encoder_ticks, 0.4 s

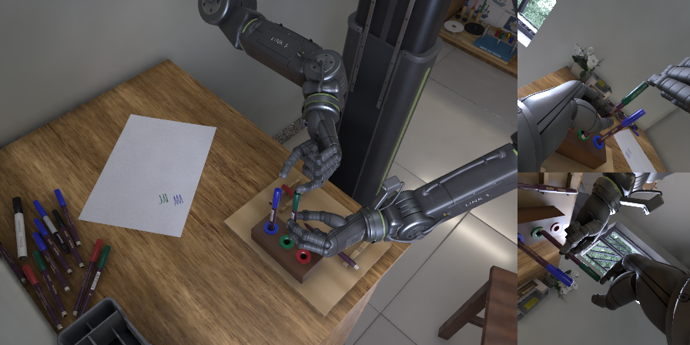R joints 32 5 -83 99 -38 -53 -17, 447 169 208, 99 -4 -16, 2 99 -12, 11, tips 13 22 105, 13 56 105, 5 36 62, -9 34 55, -18 33 50. L joints -1 47 -43 88 37 30 90, 453 189 115, 36 -93 -4, -93 -36 1, 5, tips 12 -30 104, 19 -48 105, 6 -48 106, -8 -36 47, -18 -35 43. Torso joints 799. Base. Camera 788 415 763, -44 -42 -79, -71 71 2
2412,2110,1104,3176,1616,1439,1851,11,13,22,105,13,56,105,5,36,62,-9,34,55,-18,33,50,2040,2586,1559,3049,2469,2394,3078,5,12,-30,104,19,-48,105,6,-48,106,-8,-36,47,-18,-35,43,799,0,0,2048

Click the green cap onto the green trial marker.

2420,2110,1108,3197,1637,1423,1829,11,13,22,105,12,56,105,5,36,62,-9,34,55,-18,33,50,2038,2587,1560,3051,2470,2393,3076,0,14,-39,101,19,-45,104,5,-43,104,-8,-35,48,-18,-35,43,799,0,0,2048
